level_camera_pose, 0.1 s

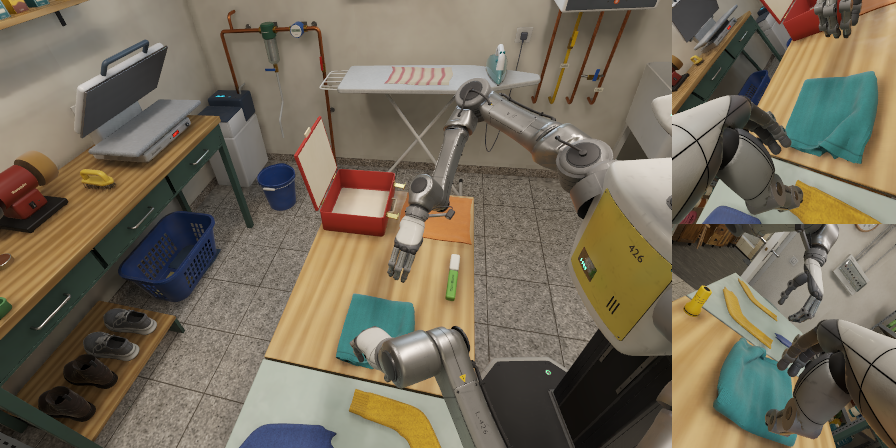R 111 797 658, -26 93 -25, -36 -33 -87, 51, tips 13 19 134, 25 86 135, 7 87 135, -11 86 132. L 19 782 382, 0 100 -3, 52 -2 -86, 50, tips 13 -18 134, 25 -84 135, 7 -84 135, -11 -85 131. Base. Camera 934, -7 67 74, 99 10 0
R528699414474593475464467413051t500500500i500500500m500500500r500500500 L505696346500600497552498414050t500500500i500500500m500500500r500500500 B500500500

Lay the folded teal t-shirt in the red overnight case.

R527700414474593475464467413048i500498500m500499500 L502696353499600495545496411051t500501500r500499500
